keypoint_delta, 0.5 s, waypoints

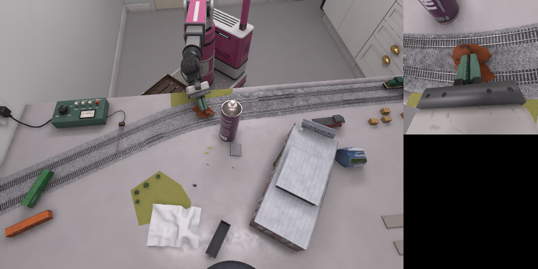R -10 795 611, 28 66 -70, -93 -1 -37, 4. Camera 832, -2 86 51, 100 2 0

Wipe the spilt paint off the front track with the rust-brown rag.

R500504500496500498504500502
